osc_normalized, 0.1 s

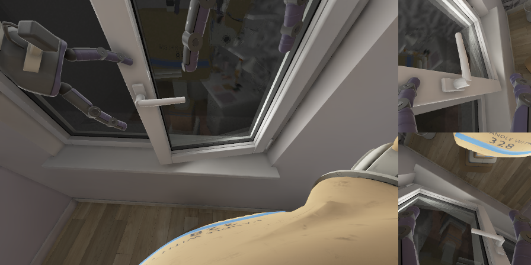R 230 -165 1524, 0 0 -100, 0 100 0, 126, tips 0 -74 146, 0 74 147. L 391 4 1422, 17 -71 -68, -73 38 -57, 126, tips 0 75 146, 0 -74 147. Camera 86 -34 1575, 61 -29 -74, -43 -90 0

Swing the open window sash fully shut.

[0.000, 0.000, 0.000, 0.000, 0.000, 0.000, -1.00, 0.000, 0.000, 0.000, 0.000, 0.000, 0.000, 0.078, -0.038, -0.005, -0.014, -0.015, 0.032, -1.00, 0.000, 0.000, 0.000, 0.000, 0.000, 0.000]
